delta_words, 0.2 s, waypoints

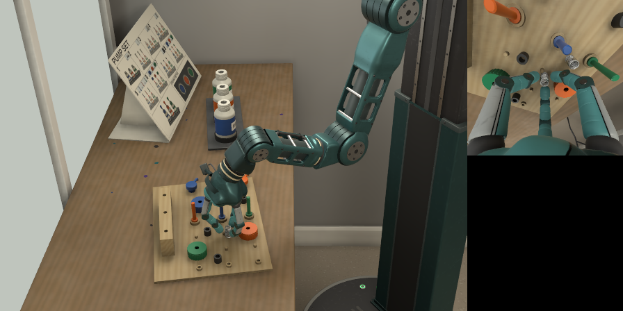R -63 1056 1253, 0 100 0, 100 0 6, 22, tips 0 -20 153, 17 10 153, -17 10 152. Base. Camera 1094, -3 56 83, 100 5 0

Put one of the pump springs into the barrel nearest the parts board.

R right 0 close 9t500506500i495497500m504498500 B500500500
